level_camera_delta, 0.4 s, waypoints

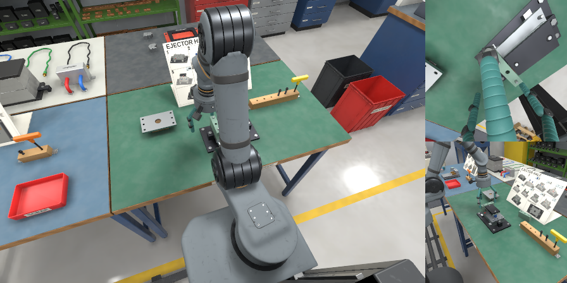R -16 653 532, 1 100 2, 95 -1 32, 123. Base. Camera 748, 0 82 57, 100 0 0

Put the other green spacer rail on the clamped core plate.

R511467516500501501500 B500500500
